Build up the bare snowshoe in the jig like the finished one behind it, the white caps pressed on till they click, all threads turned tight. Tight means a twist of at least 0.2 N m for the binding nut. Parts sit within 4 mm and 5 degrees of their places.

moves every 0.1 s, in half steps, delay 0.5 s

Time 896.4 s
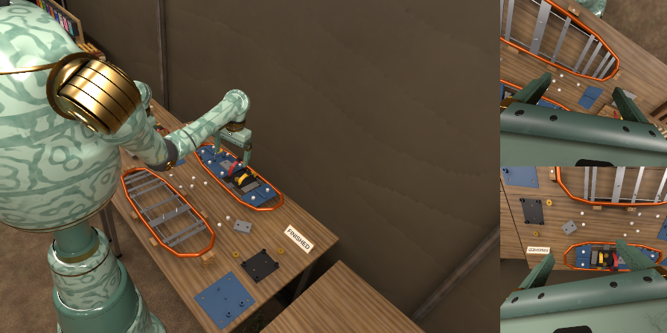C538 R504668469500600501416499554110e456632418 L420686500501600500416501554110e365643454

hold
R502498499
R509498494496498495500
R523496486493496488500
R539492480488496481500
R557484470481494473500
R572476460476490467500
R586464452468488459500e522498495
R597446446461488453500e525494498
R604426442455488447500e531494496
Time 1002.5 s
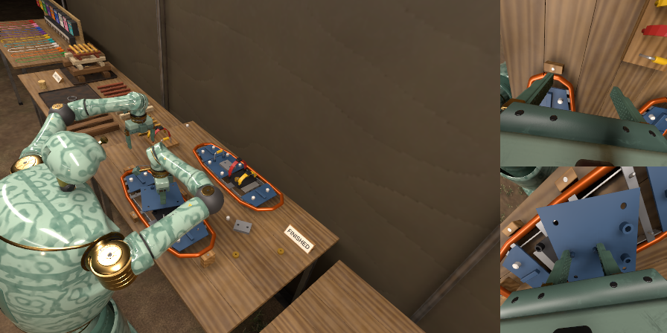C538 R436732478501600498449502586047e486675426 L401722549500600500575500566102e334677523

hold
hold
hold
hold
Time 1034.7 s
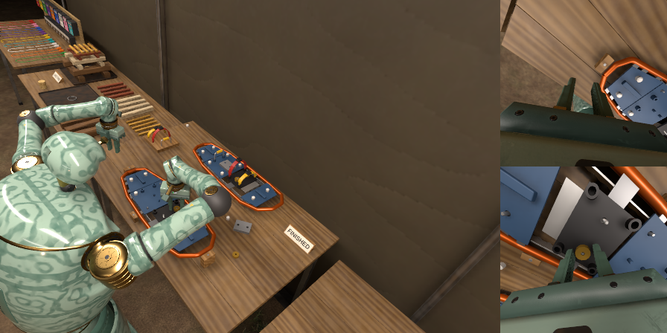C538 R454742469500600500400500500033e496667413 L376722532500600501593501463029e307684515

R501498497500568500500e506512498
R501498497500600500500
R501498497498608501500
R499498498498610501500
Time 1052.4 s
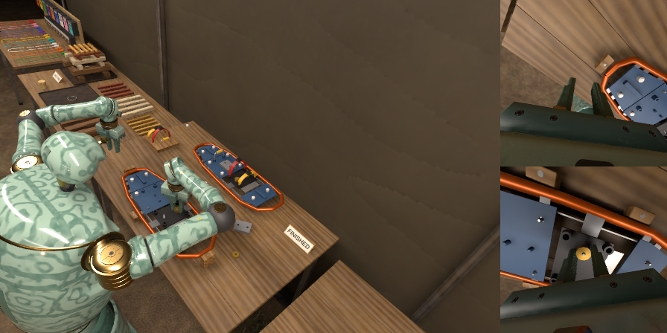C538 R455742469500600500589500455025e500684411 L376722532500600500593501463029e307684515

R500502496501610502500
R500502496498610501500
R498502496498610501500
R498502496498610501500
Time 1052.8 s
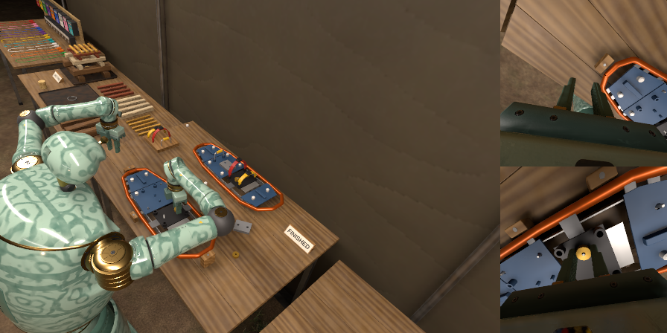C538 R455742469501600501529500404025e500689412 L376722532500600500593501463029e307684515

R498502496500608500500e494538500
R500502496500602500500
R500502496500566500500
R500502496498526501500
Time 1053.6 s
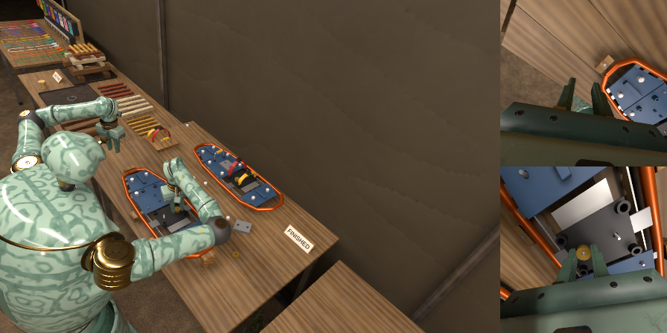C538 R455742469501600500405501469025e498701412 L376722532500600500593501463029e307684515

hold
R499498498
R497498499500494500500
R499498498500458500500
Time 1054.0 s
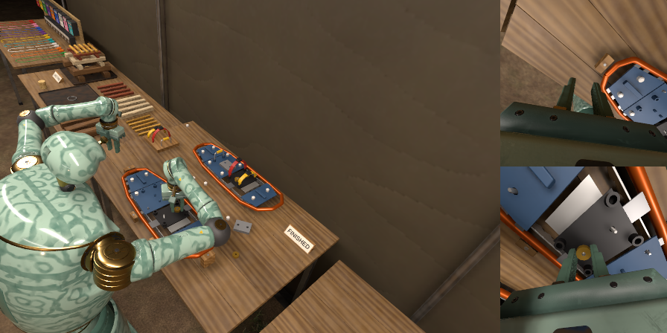C538 R455742469501600500403501474025e498701412 L376722532500600500593501463029e307684515

R500498500500418500500
R500498500500398500500
R500498500500396500500
R499498498500396500500
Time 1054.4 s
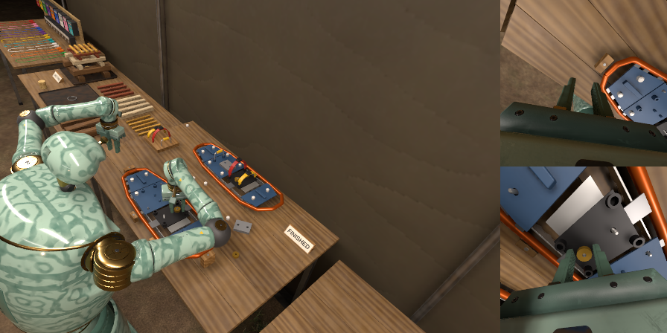C538 R455742469501600500404501473033e498701412 L376722532500600500593501463029e307684515

R499498498500396500500
R498498501500396500500
R500498500500396500500
R500500500500394500500
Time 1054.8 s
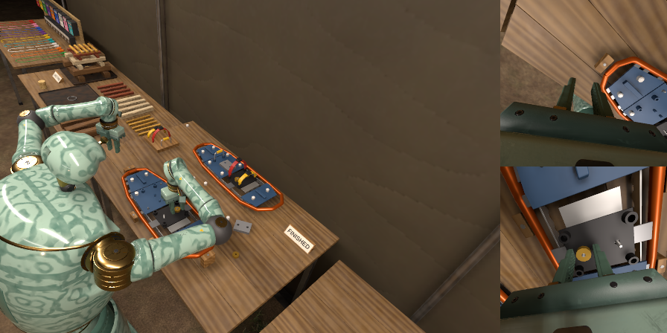C538 R455742469501600500435501424033e500696411 L376722532500600501593501463029e307684515

R499500498500394500500
R499498498500394500500
R499498498500396500500
R500498500500396500500
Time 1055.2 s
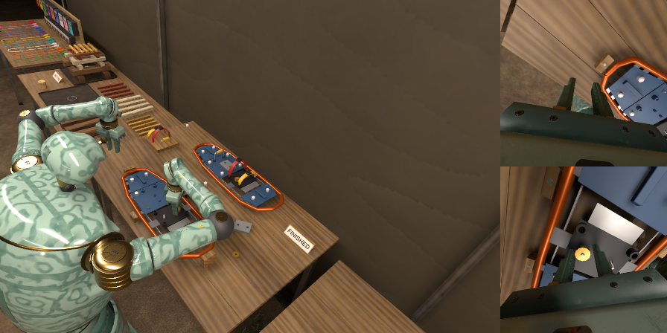C538 R455742469500600500505500400033e500690411 L376722532500600501593501463029e307684515

R500498500500394500500
R499498498500394500500e498486501
R497498499501402502500
R499500498500438500500
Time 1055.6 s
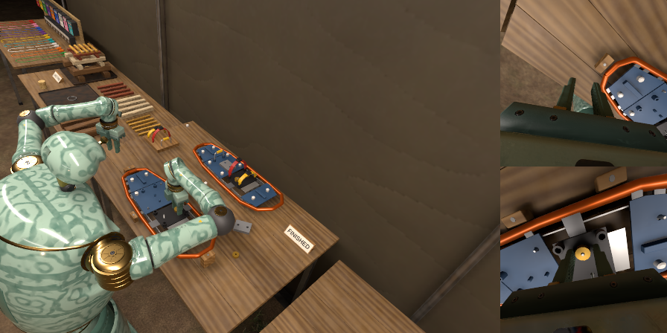C538 R455742469500600500574500432033e500684411 L376722532500600501593501463029e307684515

hold
R500498500
hold
R500498500501500502467
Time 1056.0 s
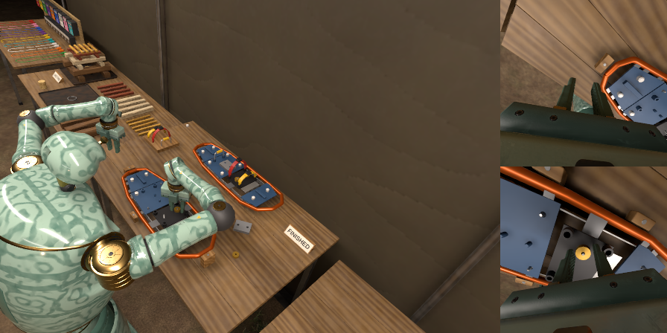C538 R455742469500600500600500502033e500680411 L376722532500600501593501463029e307684515

R498498501
R498498501500506500500
R498498501500540500500
R498498501500576500500
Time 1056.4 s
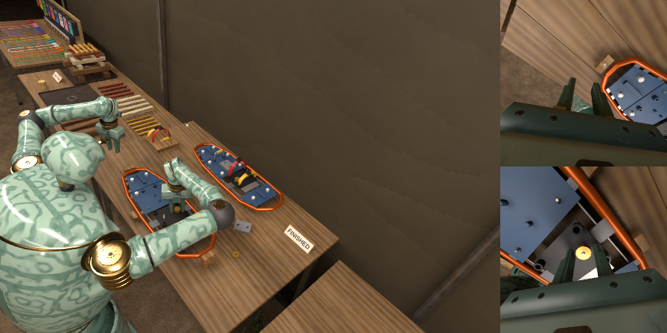C538 R455742469500600500598500520033e500680411 L376722532500600501593501463029e307684515

R498498501500594500500
R498498501500598500500
R500498500500598500500
R500498500500598500500
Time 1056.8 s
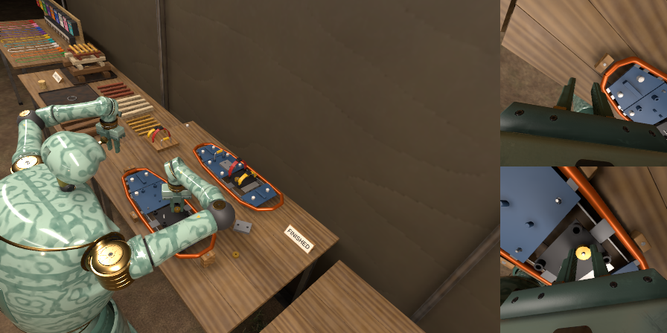C538 R455742469500600500599500516025e500680411 L376722532500600501593501463029e307684515

R500498500500596500500
R500498500500596500500
R500498500500598500500
R499498498500592500500
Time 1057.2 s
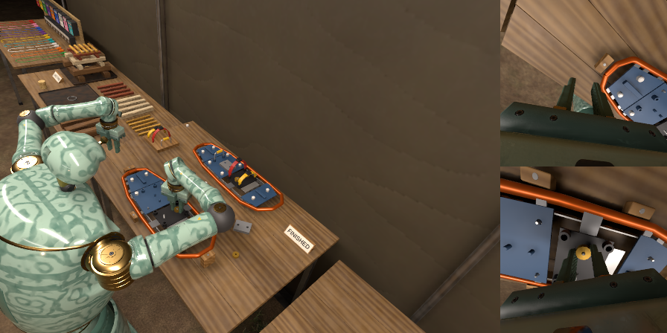C538 R455742469500600500587500451025e500684411 L376722532500600501593501463029e307684515

R499498498500560500500
R499500498
hold
hold
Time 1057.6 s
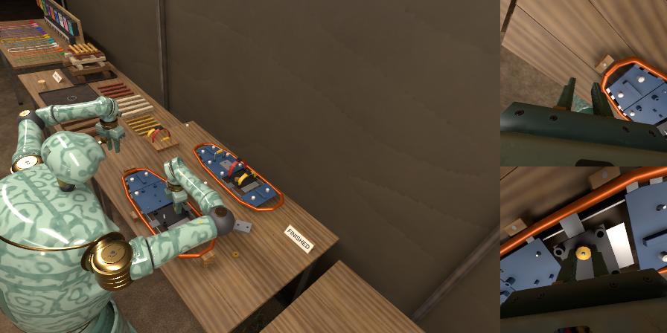C538 R455742469500600500534500406025e500689412 L376722532500600501593501463029e307684515

R499500498500532500500
R499500498500560500500
R499500498500548500500
hold
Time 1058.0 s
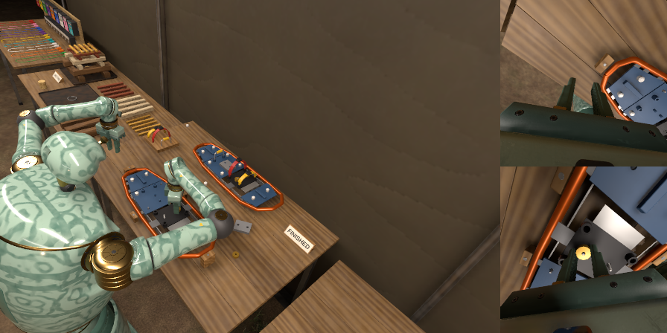C538 R455742469500600500499500400024e500691412 L376722532500600501593501463029e307684515

hold
hold
R499500498500528500500
R499500498500548500500
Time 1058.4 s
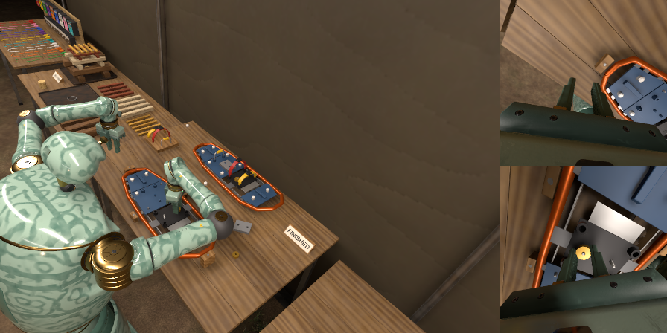C538 R455742469500600501474501403024e500693412 L376722532500600500593501463029e307684515

R499500498500538500500
hold
hold
R499500498500502500510
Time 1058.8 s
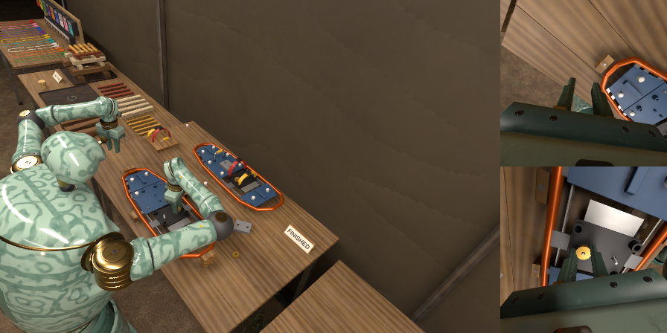C538 R455742469500600501470501405024e500693412 L376722532500600500593501463029e307684515

R499500498500502500509
hold
hold
R500496500
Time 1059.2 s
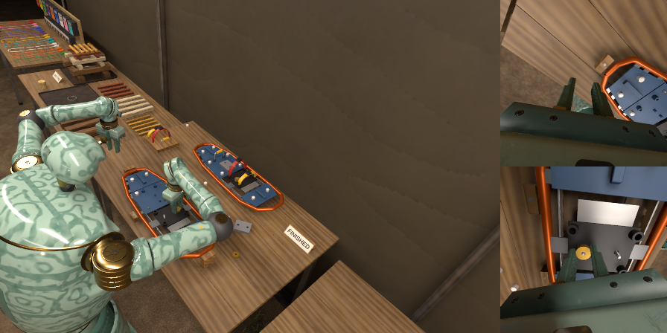C538 R455742469500600501451501413024e500694412 L376722532500600501593501463029e307684515

R502480499
R508466499
R532464500
R559472502
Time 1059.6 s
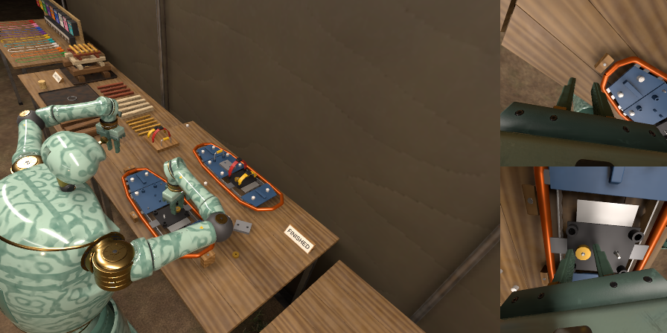C538 R455742469500600501450501413033e500695412 L376722532500600501593501463029e307684515

R579486502
R590498504
R595504505
R595508505
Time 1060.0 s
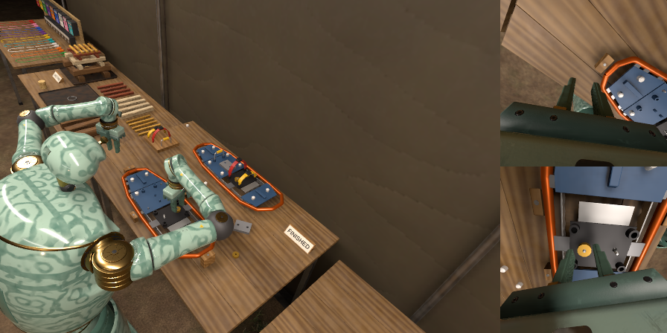C538 R458736469500600501450501413033e501691411 L376722532500600501593501463029e307684515

R594514503
R594518503
R592524503499500498500
R588530503
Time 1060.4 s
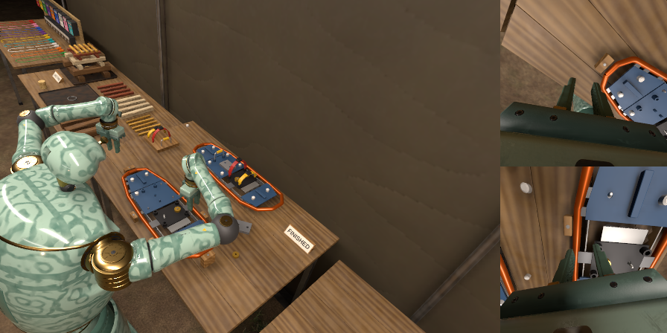C538 R476735471500600500450500413033e505688404 L376722532500600501593501463029e307684515

R570526502
R550518501
R527510502
hold
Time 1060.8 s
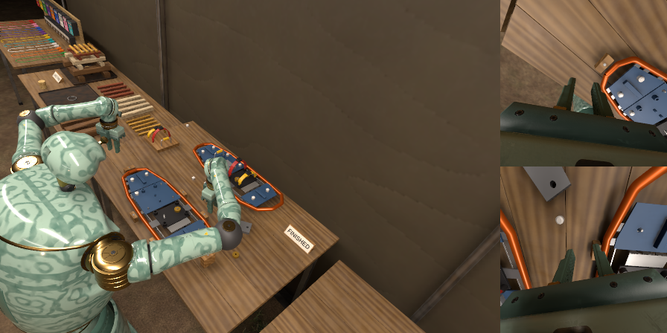C538 R496739472500600500450500413033e507689400 L376722532500600501593501463029e307684515

hold
hold
R497512499
R497526499
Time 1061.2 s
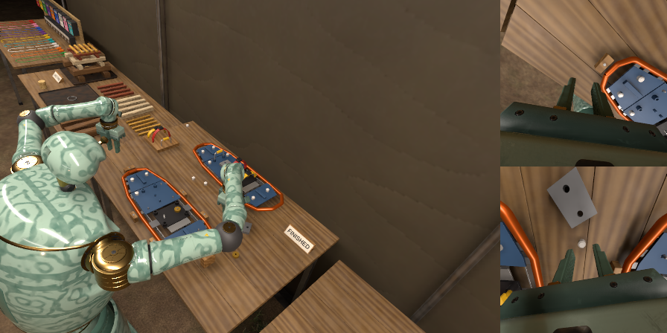C538 R508744473500600500450500413033e507690400 L376722532500600501593501463029e307684515

R497534499
R497530499
R497518499
R500506500
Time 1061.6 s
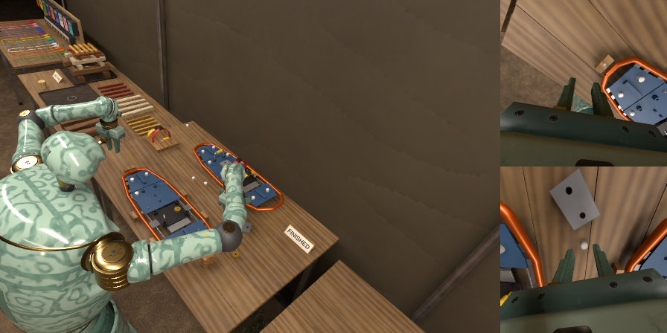C538 R508745473500600500450500413033e507691400 L376722532500600501593501463029e307684515

hold
hold
hold
R499500498500500500467
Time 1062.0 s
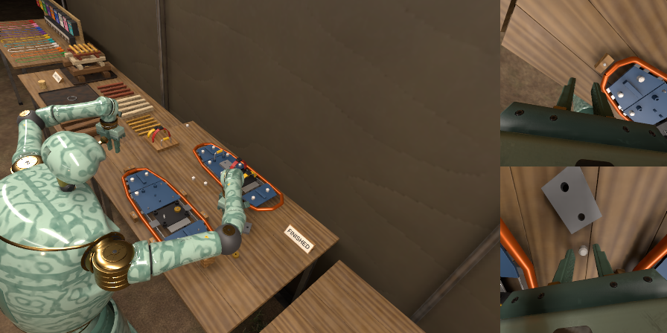C538 R507751473500600500450500413033e506694400 L376722532500600501593501463029e307684515

hold
hold
hold
R499488498
R497472497
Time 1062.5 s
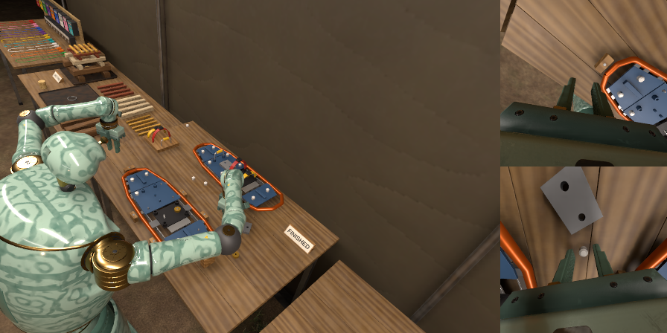C538 R508751473500600500450500413029e506694400 L376722532500600501593501463029e307684515

R487458488500494500500
R473452476500488500500
R459448463500482500500
R446448453501478502500
R439456447499474503500
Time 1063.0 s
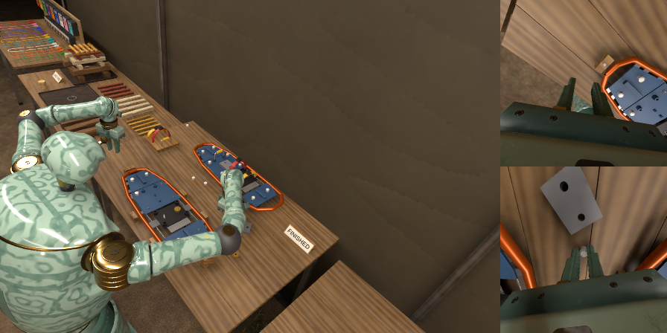C538 R508749473500600500450500413015e507693399 L376722532500600500593501463029e307684515

R435466442498470501500
R432480439498468501500
R429494438499468503500
R439508447499474503500e507516474
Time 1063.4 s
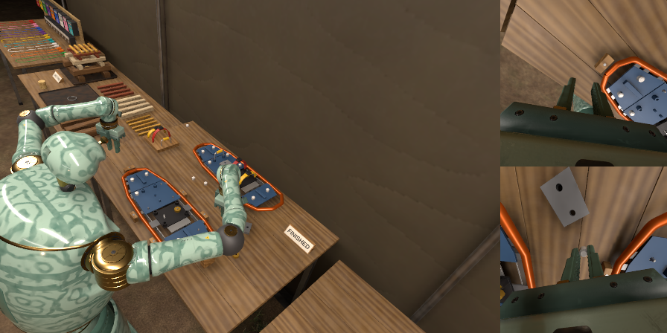C538 R501739467501600501459501409015e510687393 L376722532500600500593501463029e307684515

R459520463498482501500
R476522479498490501500
R487514490
hold
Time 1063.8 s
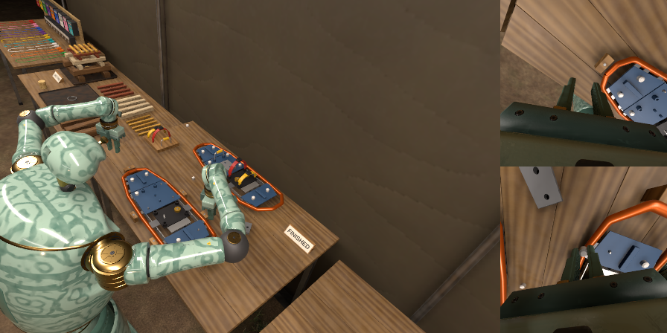C538 R488734454501600501480501402015e512685385 L376722532500600500593501463029e307684515

hold
hold
R500508500
R501516502
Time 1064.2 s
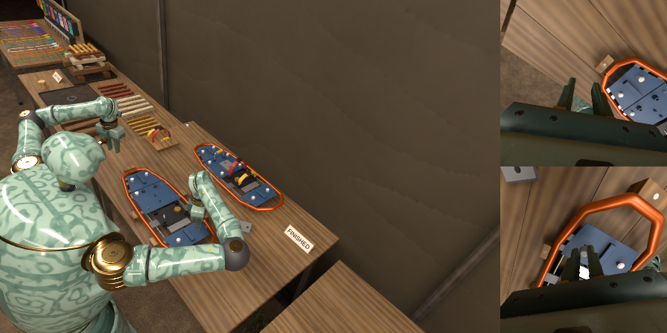C538 R480737447500600500491500400015e512688382 L376722532500600500593501463029e307684515

R501520502
R500516500
R499508498
hold
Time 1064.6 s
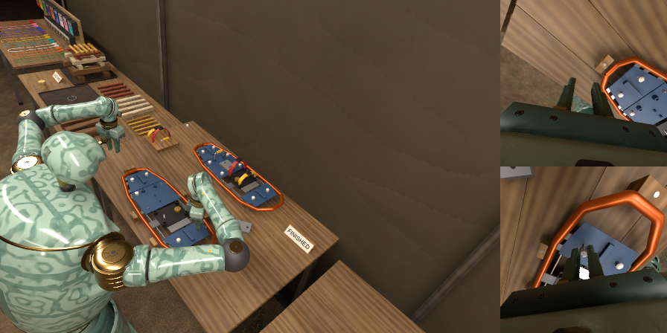C538 R480738447500600500491500400015e512689382 L376722532500600501593501463029e307684515

hold
R500500500
hold
hold
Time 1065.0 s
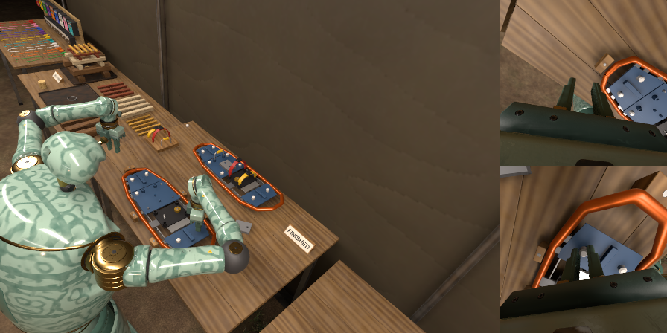C538 R480741447500600500491500400015e512691382 L376722532500600501593501463029e307684515

R500500500502498499512
hold
R500498500500500500500
R499498498
R499492498
R499484498
R500482500
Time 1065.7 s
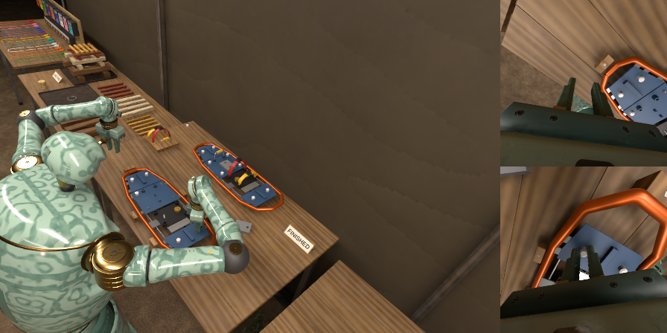C538 R480742448500600500492500400026e512691382 L376722532500600501593501463029e307684515

R500488500
hold
hold
R499500498
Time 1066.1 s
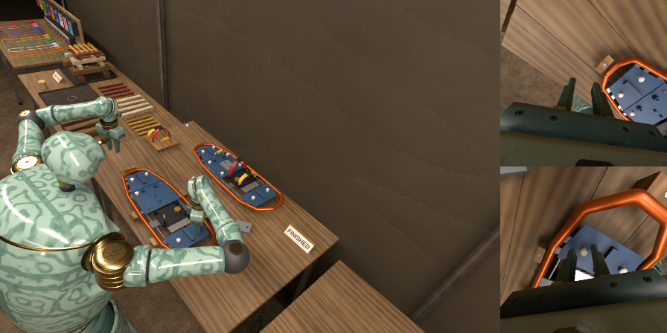C538 R480741448500600500492500400027e512690382 L376722532500600501593501463029e307684515

R499500498500500500473
hold
hold
hold
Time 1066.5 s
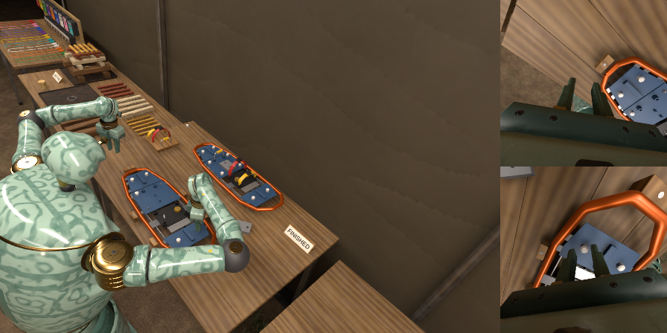C538 R480739448500600500492500400027e512689382 L376722532500600501593501463029e307684515

R499502498
R500508500
R500514500
R500516500
R499520498
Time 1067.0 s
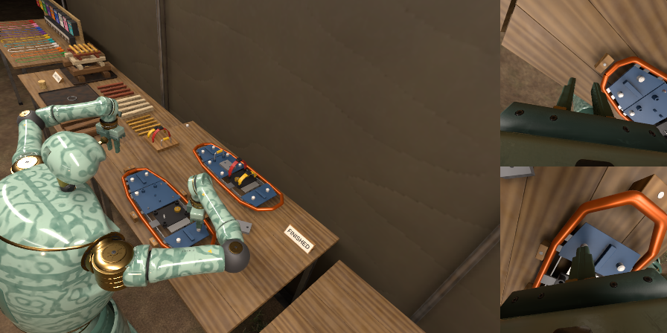C538 R480739447500600500492500400000e512689382 L376722532500600501593501463029e307684515

R499528498
R499530498
hold
R499518498
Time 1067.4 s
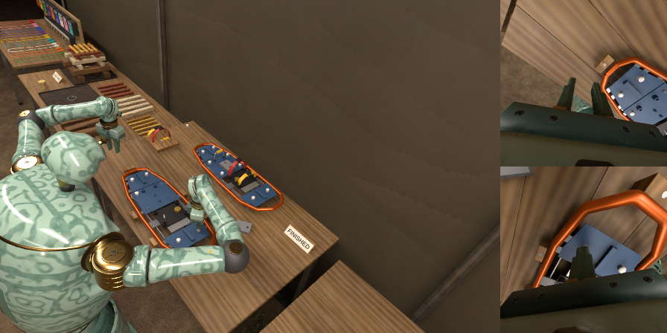C538 R480740448500600500492500400000e512690382 L376722531500600501593501463029e307684515

R499500498
R499490498
hold
hold
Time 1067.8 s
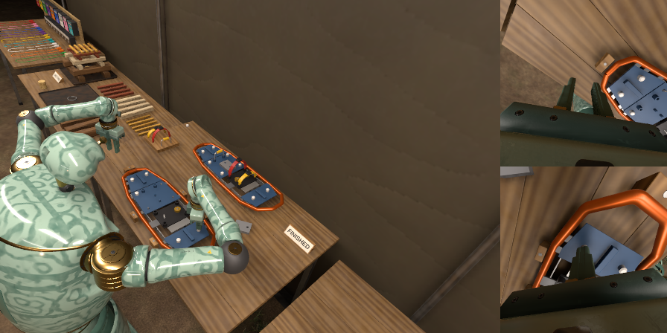C538 R480741448500600501491501400000e512690382 L375722531500600501593500463029e307684515

R499498498
hold
R500498500500500500527
hold
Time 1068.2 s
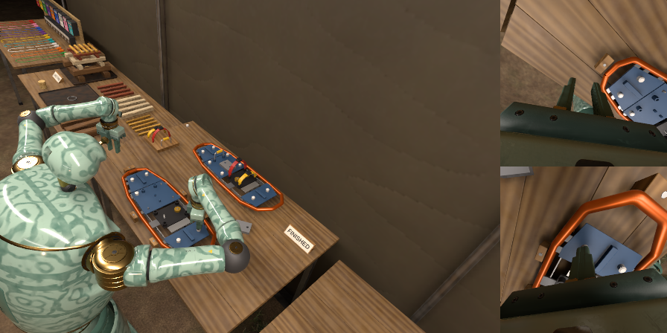C538 R480740448500600500492500400000e512690382 L376722532500600501593501463029e307684515

hold
hold
R499506498
R499518498
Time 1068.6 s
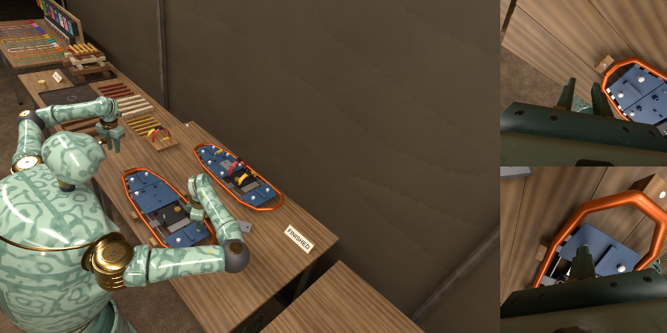C538 R480739448500600500492500400016e512690382 L376722532500600501593501463029e307684515

R499522498
hold
hold
hold
R500500500500500500473
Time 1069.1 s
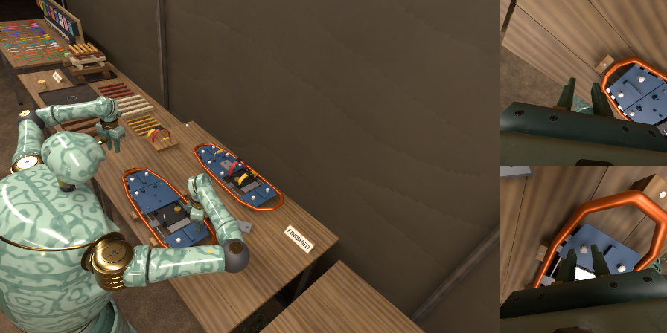C538 R480740448500600500492500400027e512690382 L376722532500600501593501463029e307684515

hold
hold
hold
R500498500
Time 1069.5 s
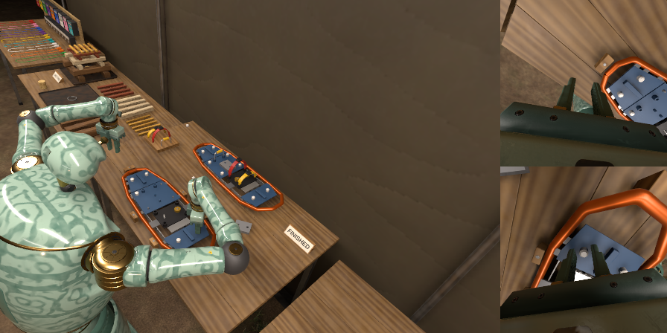C538 R480743447500600500492500400027e512691382 L376722532500600501593501463029e307684515

R500494500
R500492500
hold
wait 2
R499496498500500500529
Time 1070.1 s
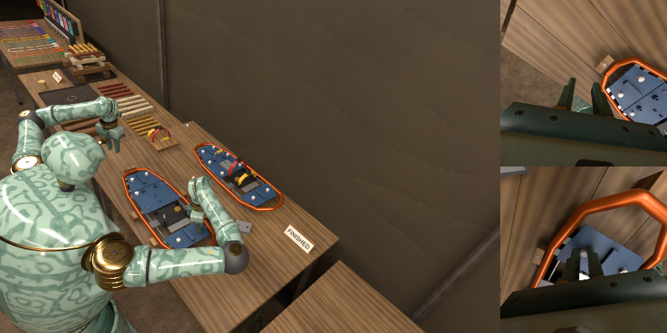C538 R480743447500600500492500400015e512691382 L376722532500600501593501463029e307684515

hold
hold
hold
R499498498
